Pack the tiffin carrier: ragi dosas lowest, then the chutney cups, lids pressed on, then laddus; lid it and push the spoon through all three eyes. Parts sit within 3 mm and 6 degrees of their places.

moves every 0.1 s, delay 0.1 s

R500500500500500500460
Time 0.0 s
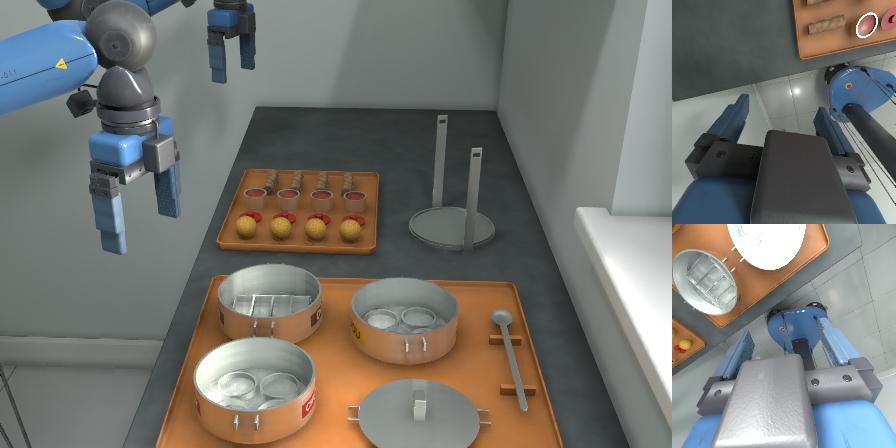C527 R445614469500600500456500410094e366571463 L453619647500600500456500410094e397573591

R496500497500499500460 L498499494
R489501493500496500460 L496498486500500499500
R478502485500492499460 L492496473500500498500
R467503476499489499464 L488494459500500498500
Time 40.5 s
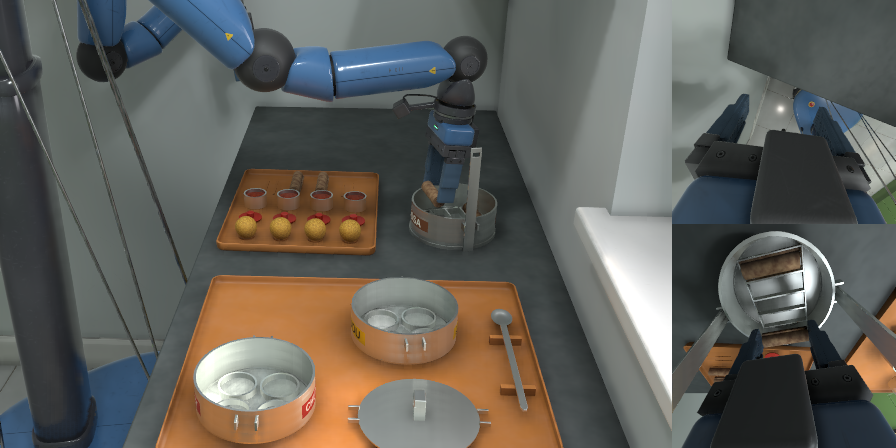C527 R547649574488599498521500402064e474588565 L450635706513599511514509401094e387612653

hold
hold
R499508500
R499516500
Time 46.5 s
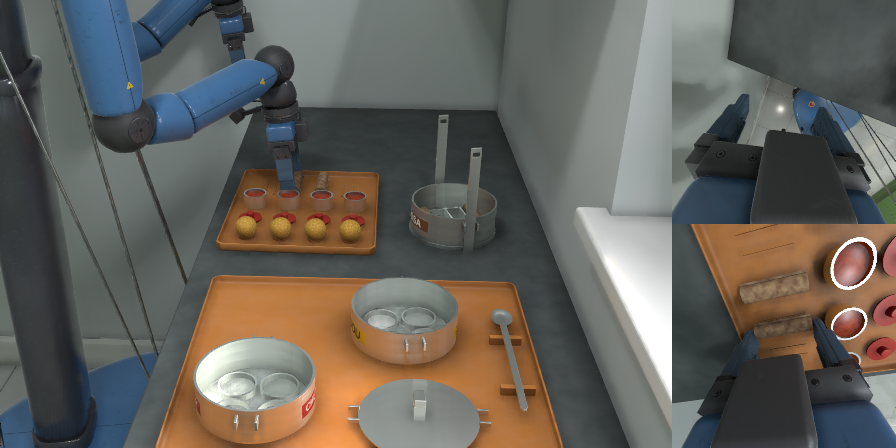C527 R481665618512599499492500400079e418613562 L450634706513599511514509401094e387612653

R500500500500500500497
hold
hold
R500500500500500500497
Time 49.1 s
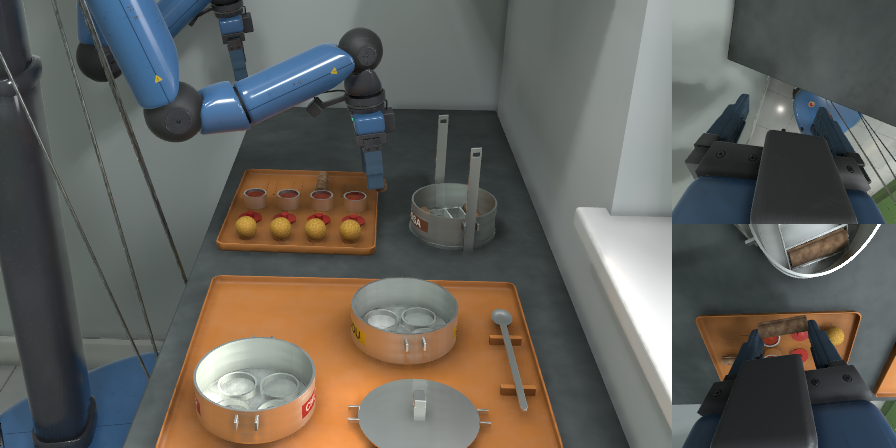C527 R522649586511599502509501400065e440609564 L449634706513598511514509401094e387612653

R546497475499496499500
R548497484500495500500
R547498496500495499500
R543499506500496499500
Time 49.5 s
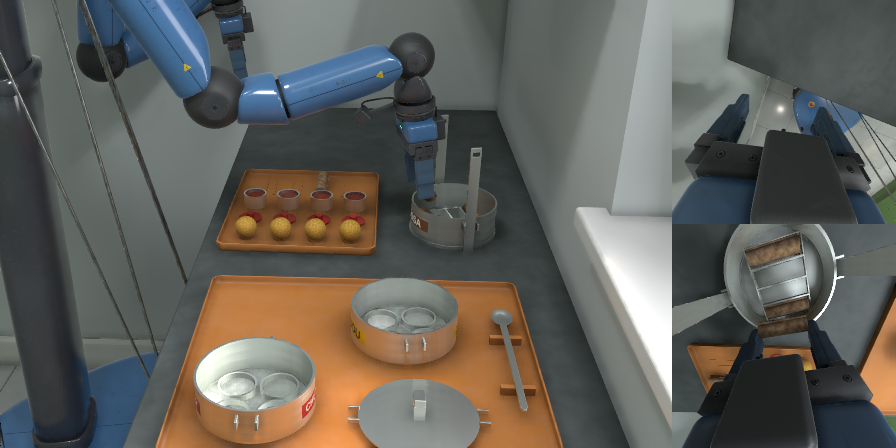C527 R542648574511599502516500401065e457601562 L449634705513598511514509401094e387612653

R530503508
R516506506500499499500
R505505503
hold
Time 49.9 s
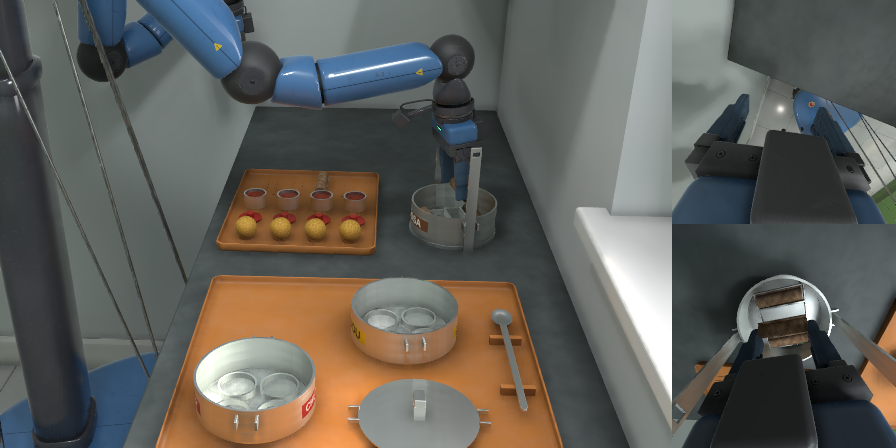C527 R556649576511599503520500402065e469593564 L450635706513599511514509401094e387612653

hold
hold
hold
hold
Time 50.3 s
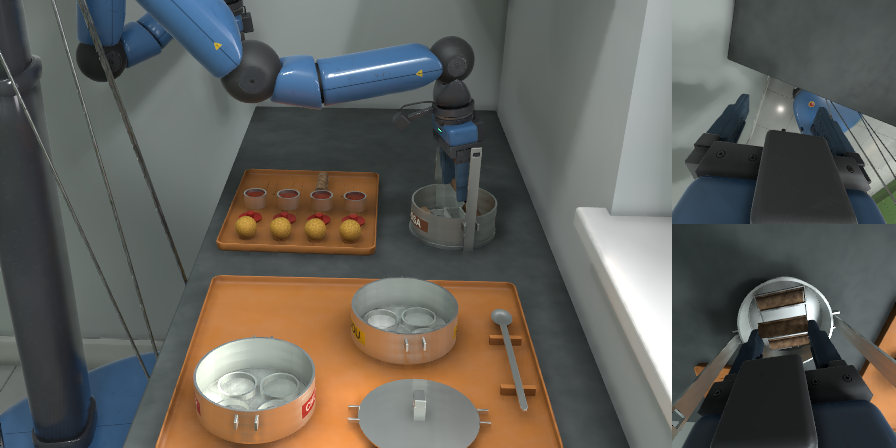C527 R556649576512599503520500402065e469593564 L449634706513598511514509401094e387612653

hold
R501507500
R501516500
R501523500
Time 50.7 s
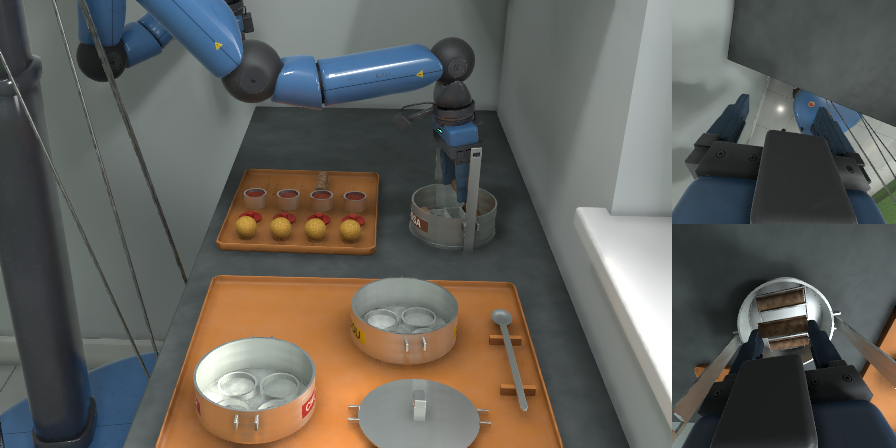C527 R556651576512599503520500402065e470593564 L450634706513599511514509401094e387612653

R501525500
R500520500
R499512500500500500514
R499505500
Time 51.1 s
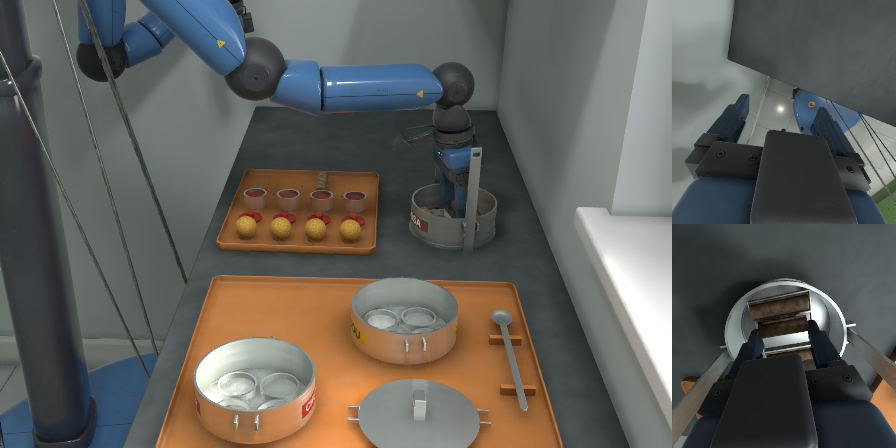C527 R556661576512599503520500402065e471592564 L450635706513599511514509401094e387612653

R500501500
hold
hold
hold
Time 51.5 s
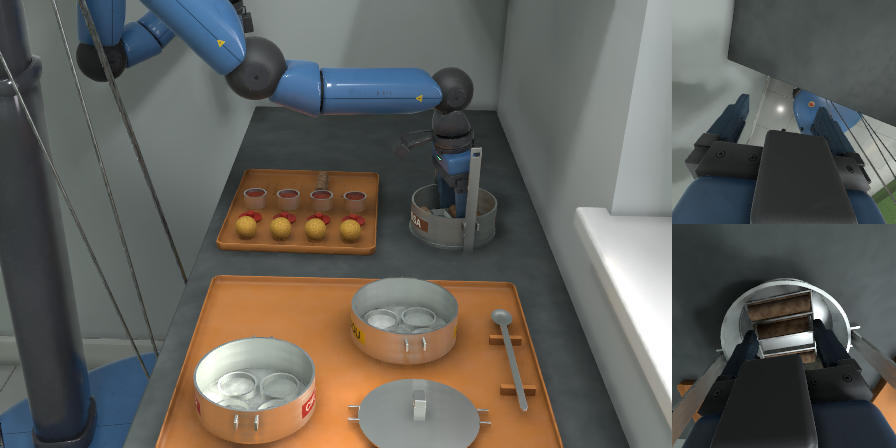C527 R556662576512599503520500402079e471592564 L449634706513598511514509401094e387612653

hold
hold
R500491500
R500480500
R500466500500501500500
